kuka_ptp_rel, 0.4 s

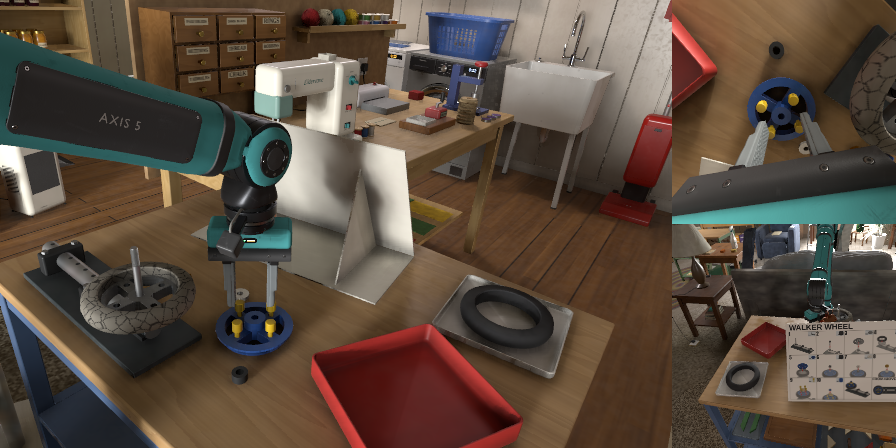R joints -23 -6 118 0 68 -44, 527 198 70, 0 -1 -100, -92 39 0, 45. Camera 337 -352 488, 45 77 -45, 88 -47 7

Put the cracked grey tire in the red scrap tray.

PTP_REL {A1 -4.64, A2 -6.95, A3 2.62, A4 -0.01, A5 4.12, A6 17.78}
GRIP(39.6)
